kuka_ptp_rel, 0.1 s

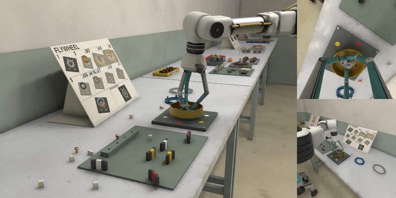R joints 100 79 -96 128 81 -88 49, 497 -398 40, 9 -9 -99, 100 0 9, 27, tips 0 -6 199, 7 4 199, -40 23 200. Torso joints 256. Base. Camera 208 598 356, 39 -88 -26, -91 -41 0

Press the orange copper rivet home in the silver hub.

PTP_REL {A1 0.10, A2 0.06, A3 0.15, A4 0.12, A5 0.15, A6 -0.21, A7 0.04}
GRIP(25.9)
